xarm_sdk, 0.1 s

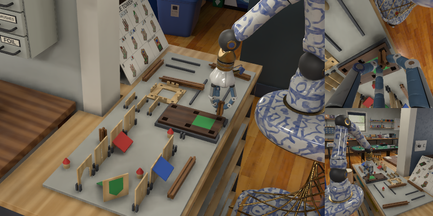R 348 198 101, 3 3 -100, -49 87 1, 10, tips 0 -4 147, 25 14 145, -5 5 147. Base. Camera 37 1525 991, 30 -77 -57, -92 -40 4
arm.set_servo_cartesian([347.5, 198.4, 101.3, 179.5, 2.6, -150.5])
arm.set_gripper_position(60)
arm.move_thumb(0.0, -4.1, 146.5)
arm.move_index(24.5, 13.9, 145.4)
arm.move_middle(-5.0, 4.7, 147.5)
base.move(0.0, 0.0, 0.0)

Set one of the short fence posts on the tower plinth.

arm.set_servo_cartesian([347.4, 198.5, 95.1, 179.1, 2.0, -150.5])
arm.set_gripper_position(71)
arm.move_thumb(0.0, 15.6, 134.1)
arm.move_index(2.5, 1.5, 134.2)
arm.move_middle(20.3, -11.6, 126.8)
base.move(-0.1, 0.2, 0.0)
